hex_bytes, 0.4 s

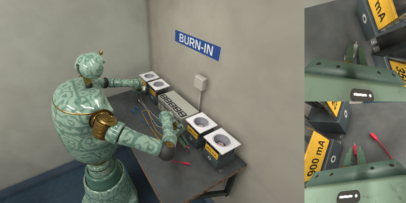R 160 895 759, 54 71 -45, -65 2 -76, 12. L -147 908 1372, 5 84 54, 100 0 -8, 12. Base. Camera 960, -3 59 81, 100 5 0

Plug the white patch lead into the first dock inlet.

54365445BA5C8095B6FF58E375D7B76907FAA4BF16800800800
